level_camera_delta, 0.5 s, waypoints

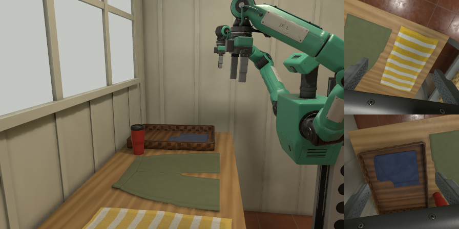R 298 71 1751, -6 100 0, -13 -1 -99, 110. L 208 71 888, -6 100 0, 0 0 -100, 110. Base. Camera 585, 0 21 98, 100 1 0

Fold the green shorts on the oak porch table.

R500498495500500500500 L499502495500500500500 B509609433
